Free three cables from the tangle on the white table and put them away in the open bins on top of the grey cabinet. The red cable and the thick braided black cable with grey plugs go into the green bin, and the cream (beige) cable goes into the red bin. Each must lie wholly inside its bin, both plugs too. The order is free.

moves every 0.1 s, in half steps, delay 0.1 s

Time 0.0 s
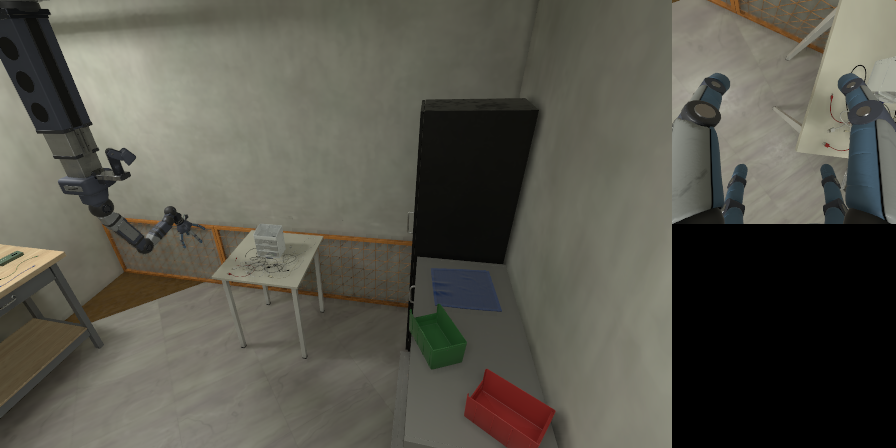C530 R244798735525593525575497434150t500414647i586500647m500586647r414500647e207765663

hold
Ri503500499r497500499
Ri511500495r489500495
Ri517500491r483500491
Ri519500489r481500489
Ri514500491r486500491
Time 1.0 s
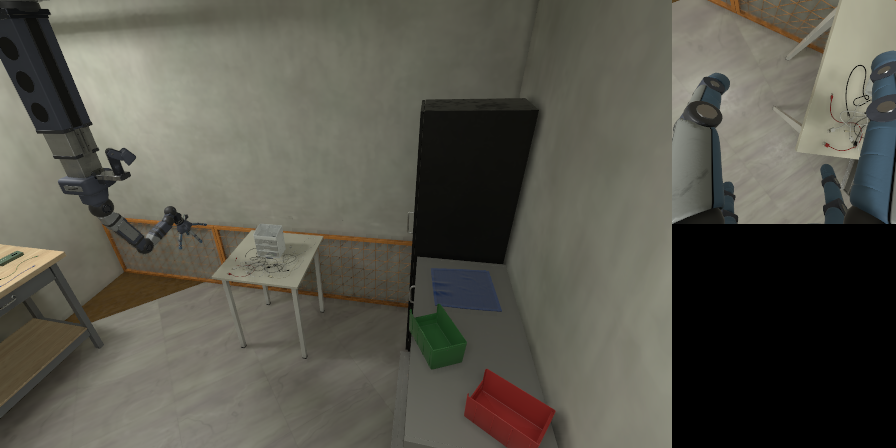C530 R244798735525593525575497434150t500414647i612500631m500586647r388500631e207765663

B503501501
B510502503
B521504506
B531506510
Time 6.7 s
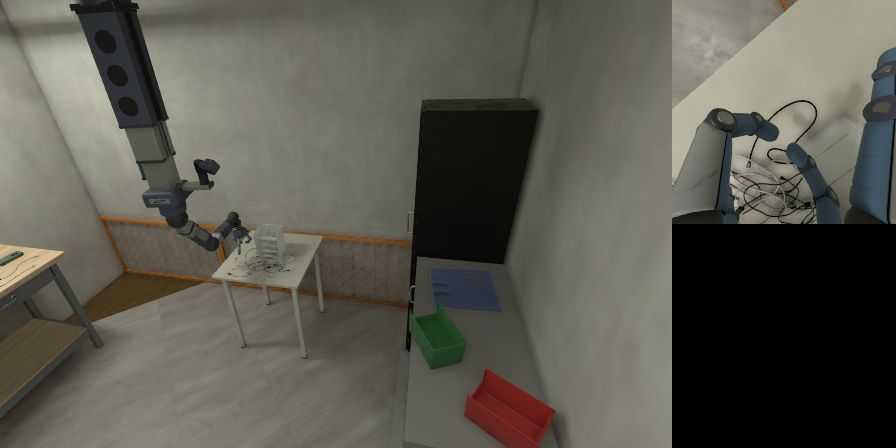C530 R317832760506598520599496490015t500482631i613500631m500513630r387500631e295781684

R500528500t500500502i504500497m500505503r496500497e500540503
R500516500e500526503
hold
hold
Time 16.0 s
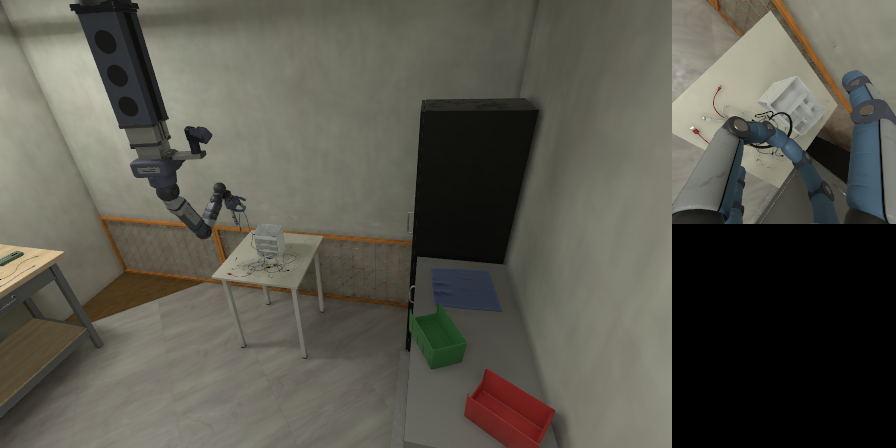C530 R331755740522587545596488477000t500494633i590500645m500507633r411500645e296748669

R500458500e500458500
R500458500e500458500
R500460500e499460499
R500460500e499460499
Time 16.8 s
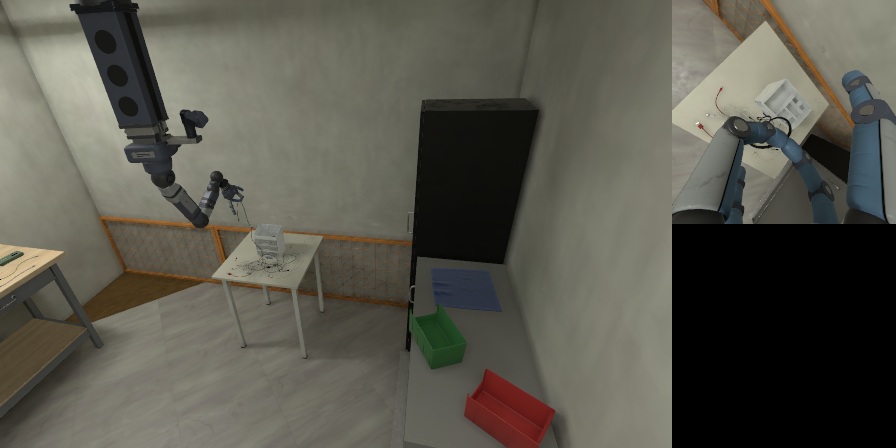C530 R331737740522587545596488477000t500494633i590500645m500507633r411500645e296730669

R500462500e499460499
R500468500e497462495
R500476500e497468492
R500484500e497480495
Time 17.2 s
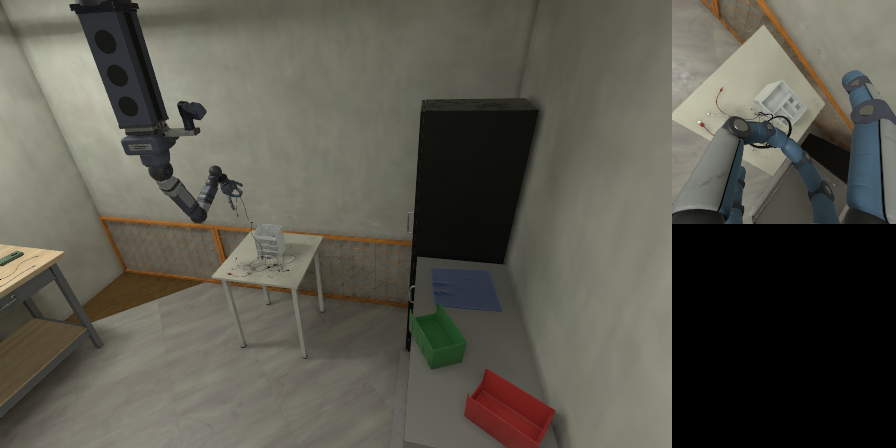C530 R331729740522587545596488477000t500494633i590500645m500507633r411500645e296721668

R500490500
hold
R500498500
hold
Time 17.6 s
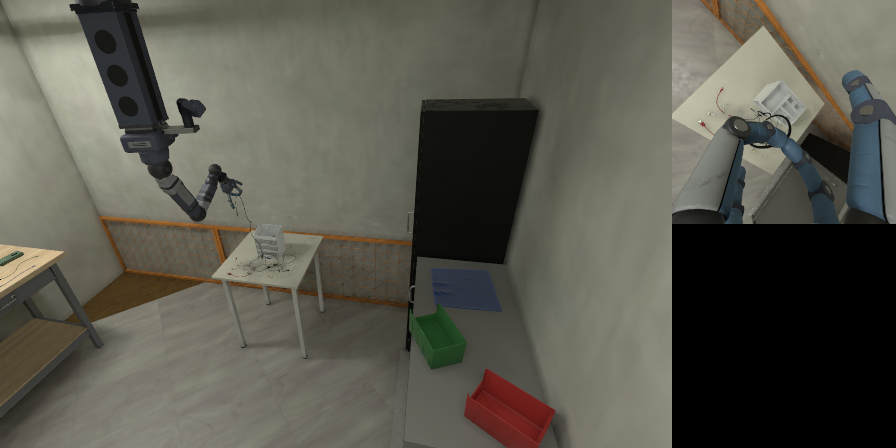C530 R331727740521587545596488477000t500494633i590500645m500507633r411500645e295719668

hold
hold
hold
hold
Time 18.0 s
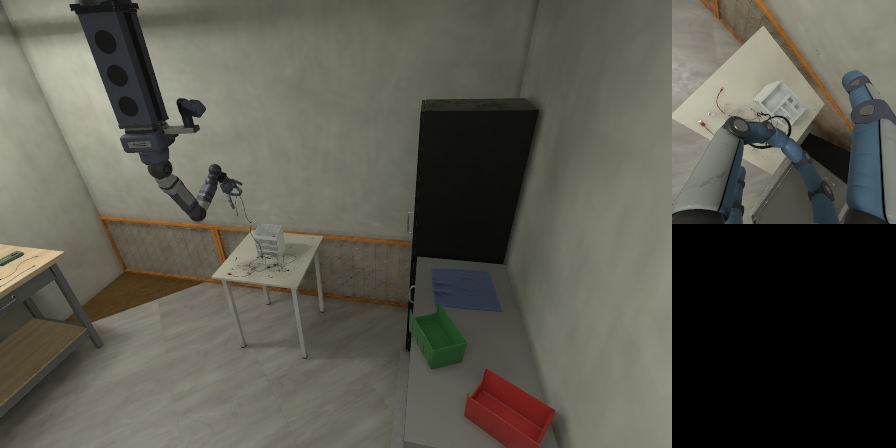C530 R331727740522587545596488477000t500494633i590500645m500507633r411500645e295719668

hold
hold
hold
hold
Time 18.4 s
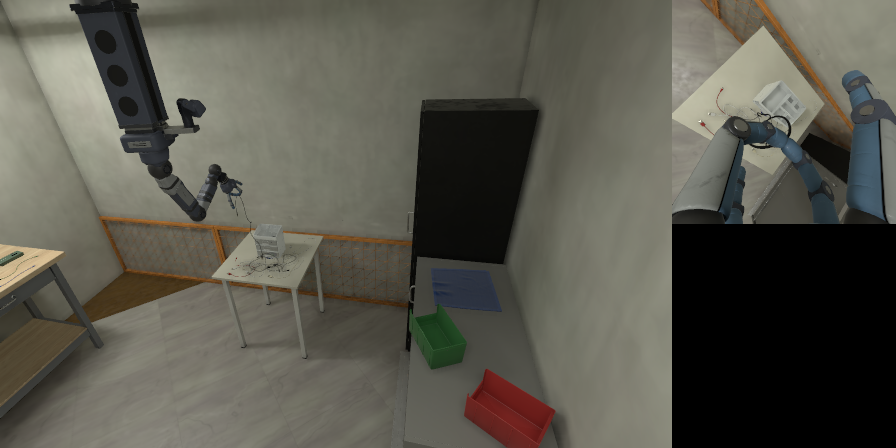C530 R331727740522587545596488477000t500494633i590500645m500507633r411500645e295719668

hold
hold
hold
R498490509501500499500
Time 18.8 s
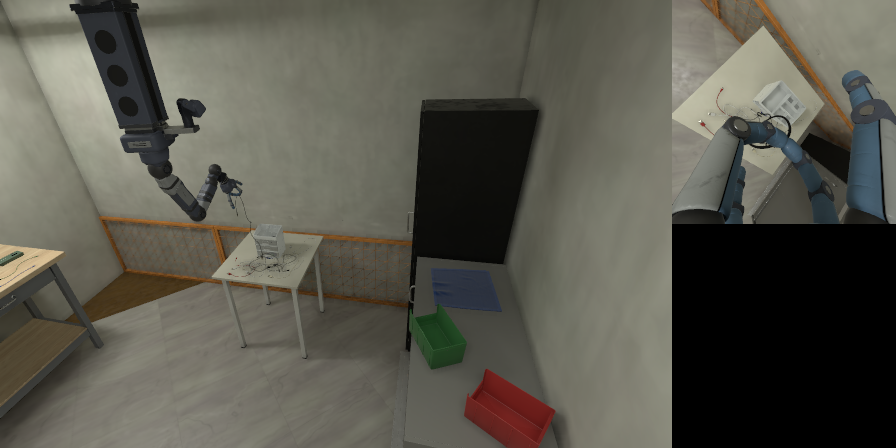C530 R331727740522587545596488477000t500494633i590500645m500507633r411500645e295719668

R494480522504500498500
R492466539508500500500
R489454552513498501500
R484444563513498501500
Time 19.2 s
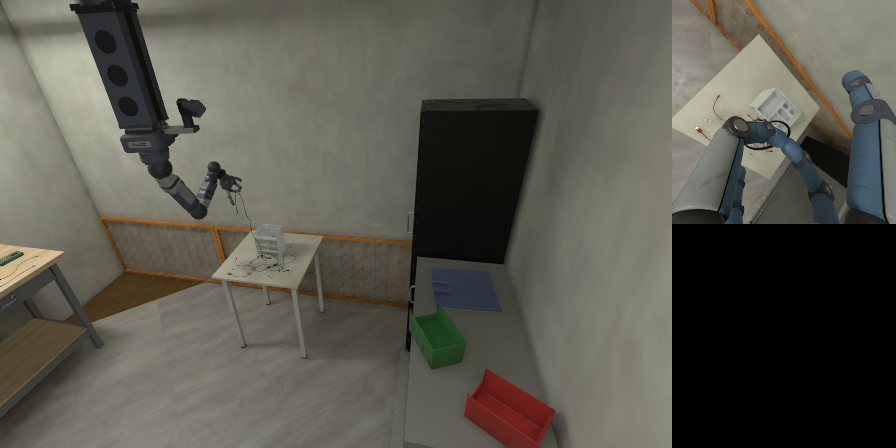C530 R329722746522584549596489476000t500494633i590500645m500507633r411500645e296717671

R483440570511498502500
R483436573511498502500
R484434572510498501500
R487432569507496501500
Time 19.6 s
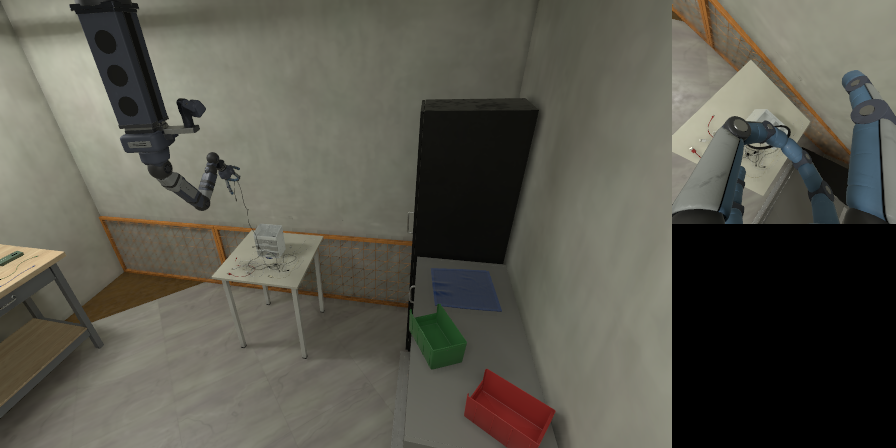C530 R326709762520580556597492477000t500494633i590500645m500507633r411500645e298710684

R490430566507496501500
R494426561507494498500
R499422558505494497500
R503418556504494496500
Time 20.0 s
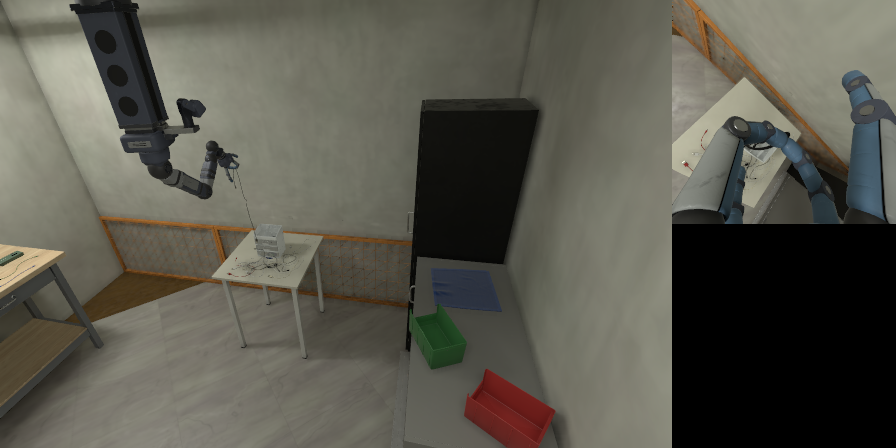C530 R324693776519577560598492480000t500494633i590500645m500507633r411500645e300699697

R506416553503492494500
R508422545503492494500
R509428538500494494500
R509444529484496499500
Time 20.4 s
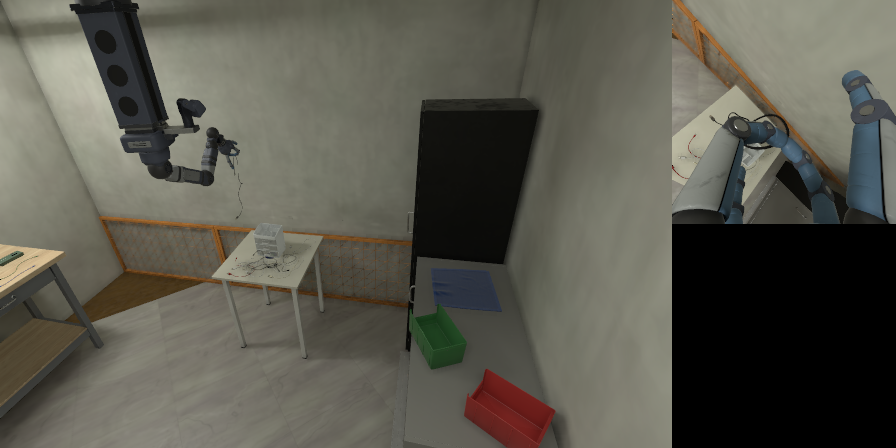C530 R325675787518576563598489485000t500494633i590500645m500507633r411500645e302684709

R508456524471496506500
R508458524465496509500
R508456524465496509500
R505460521471494506500
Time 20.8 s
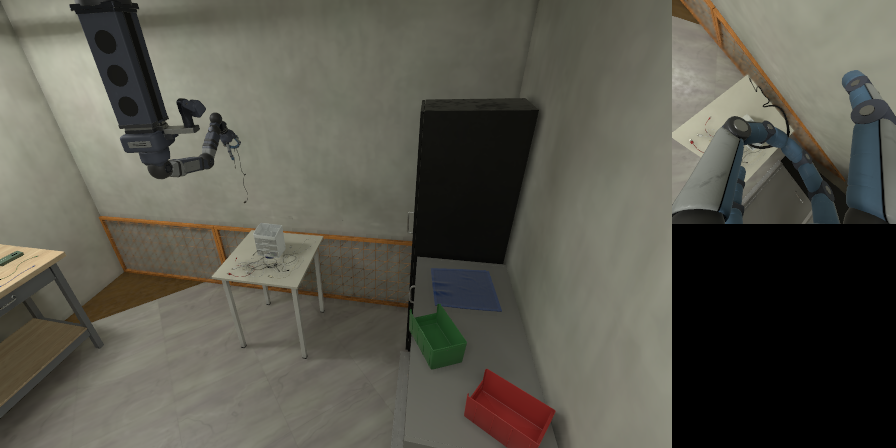C530 R327665792513588545599490490000t500494633i590500645m500507633r411500645e305661718

R505468515482496502500
R503478511493498502500
hold
R501500501500500500500
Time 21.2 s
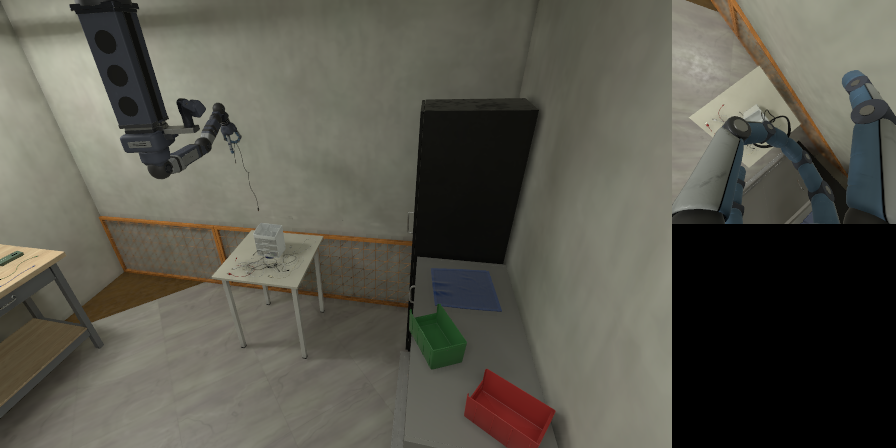C530 R328659795510593535599491494000t500494633i590500645m500507633r411500645e305639721

R500502500
hold
hold
hold
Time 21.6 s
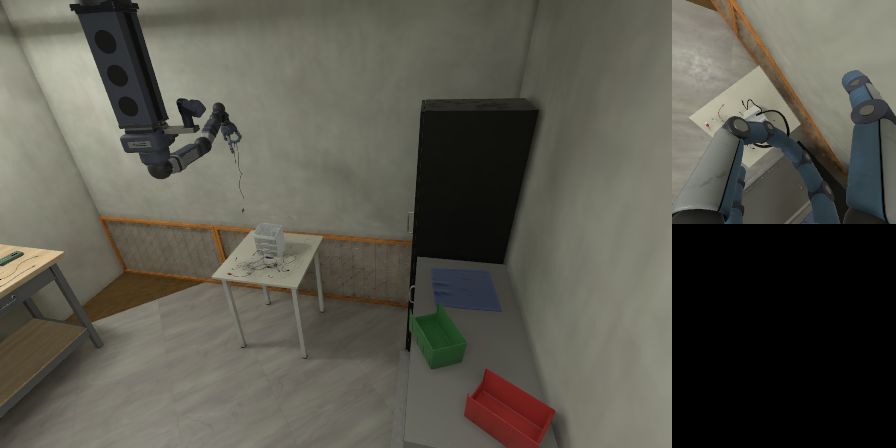C530 R328659795510593535599491494000t500494633i590500645m500507633r411500645e306639721

hold
hold
hold
hold
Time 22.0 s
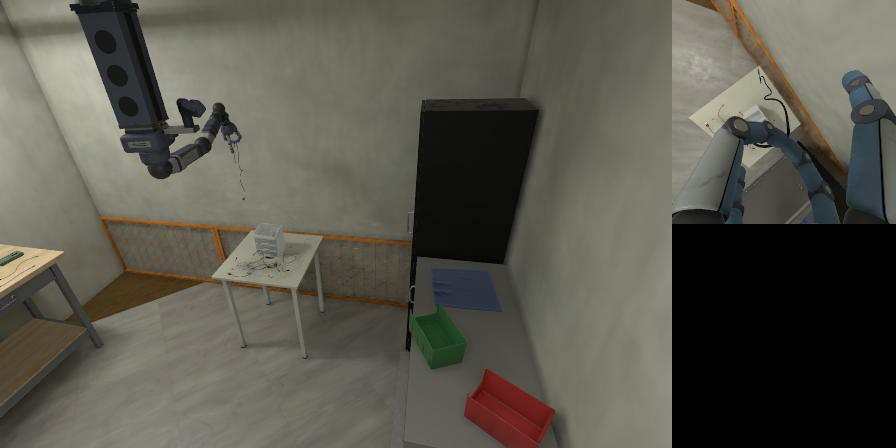C530 R328659795510593535599491494000t500494633i590500645m500507633r411500645e305639721

hold
hold
hold
hold
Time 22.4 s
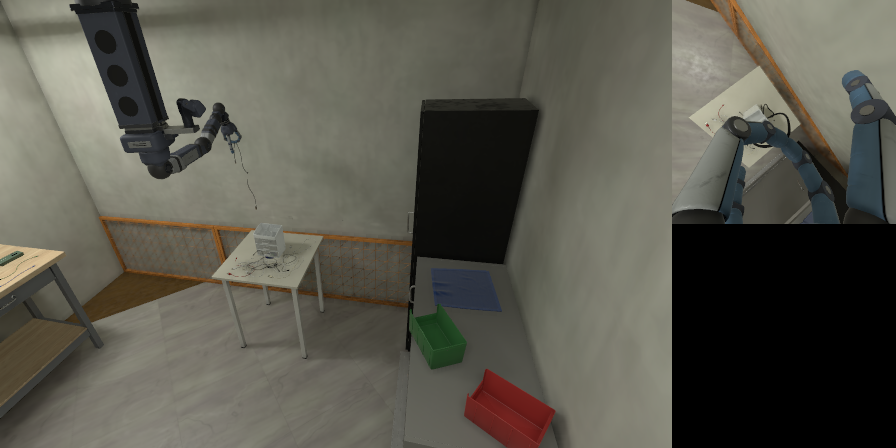C530 R328659795510593535599491494000t500494633i590500645m500507633r411500645e305639721

hold
hold
hold
hold
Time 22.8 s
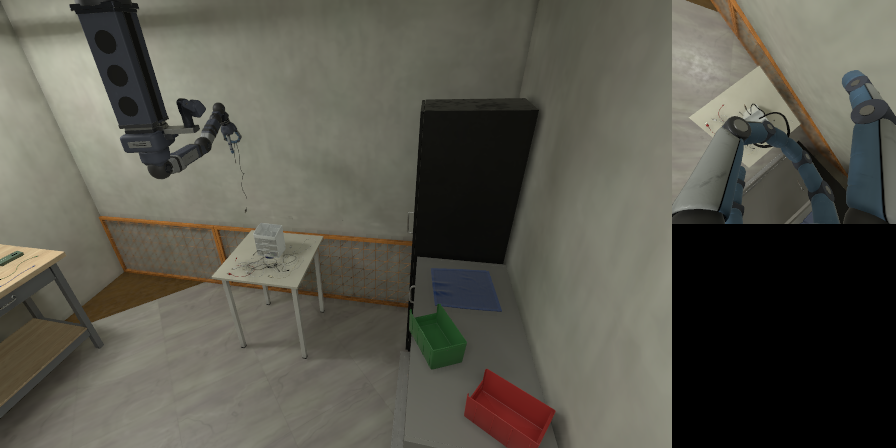C530 R328659795510593535599491494000t500494633i590500645m500507633r411500645e305639721

hold
hold
hold
hold
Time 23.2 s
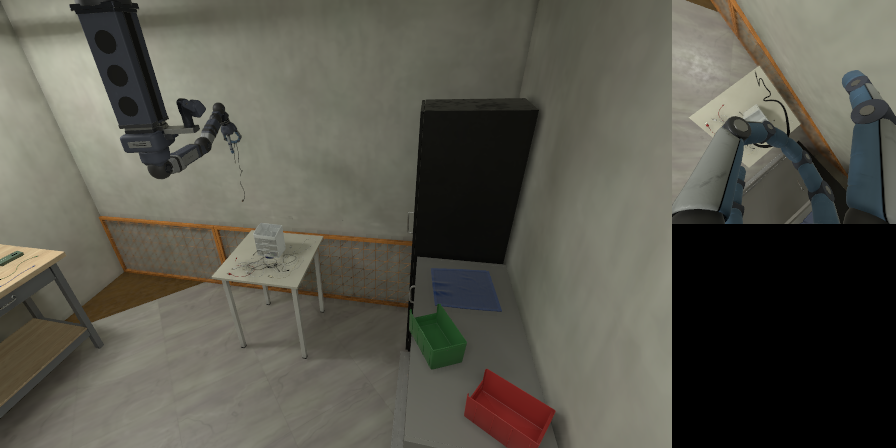C530 R328659795510593535599491494000t500494633i590500645m500507633r411500645e305639721

hold
hold
hold
hold
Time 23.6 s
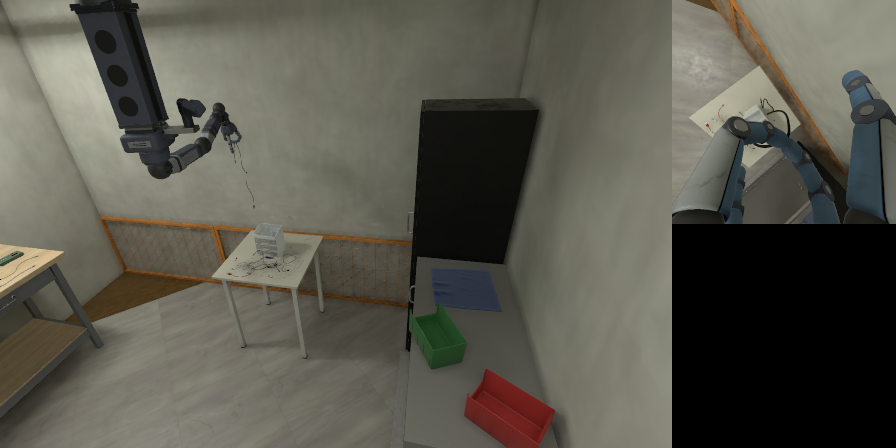C530 R328659795510593535599491494000t500494633i590500645m500507633r411500645e305639721

hold
hold
hold
hold
